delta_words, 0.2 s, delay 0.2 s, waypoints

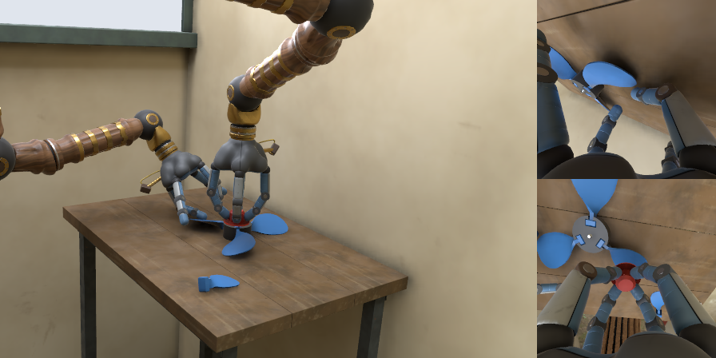R -42 450 1316, -1 100 -1, 1 -1 -100, 29, tips 0 -25 178, 23 0 179, 0 23 178, -25 0 178. L -126 515 1515, 64 75 -17, -73 66 19, 30, tips 0 25 179, 146 0 157, 0 -25 179, -143 0 160. Base. Camera 550, 2 27 96, 100 -7 0

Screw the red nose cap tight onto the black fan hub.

R left 2 down 9 away 94 tipaway 1 ccw 6 tipright 1 close 14t500519490i471500482m500472483r528500484 L right 0 tipaway 0 close 1t500499500i500500500m500500500r498500498 B500500500
